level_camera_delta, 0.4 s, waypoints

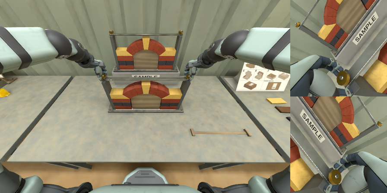R 235 314 430, 1 100 0, -6 0 100, 38, tips 13 14 105, 20 65 105, 5 65 105, -8 34 55. L -229 315 430, 0 100 -1, -5 -1 -100, 38, tips 12 -14 104, 20 -65 105, 5 -65 105, -9 -34 55. Base. Head 0 48. Camera 604, 0 74 67, 100 0 0

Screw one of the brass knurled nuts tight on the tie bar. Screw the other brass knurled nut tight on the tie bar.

R503500500500404501496t499504500i500496500m500496500r500500500 L502499501500405501496t500497500i500504500m500504500r500500500 B500500500
